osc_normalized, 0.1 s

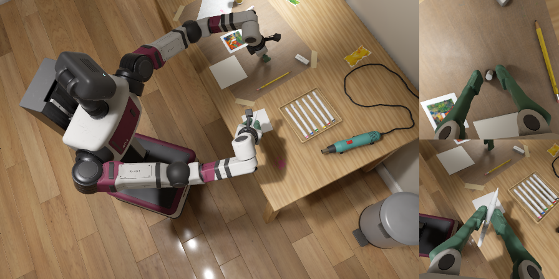R 525 178 905, -5 69 -72, 100 -2 -8, 9. L 473 543 791, 26 22 -94, 65 -76 0, 28. Camera 643 -309 2147, -19 29 -94, 94 32 -9

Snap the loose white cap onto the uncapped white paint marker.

[0.000, 0.000, 0.000, 0.000, 0.000, 0.000, 1.00, 0.002, 0.001, 0.001, 0.000, 0.000, 0.000, 1.00]
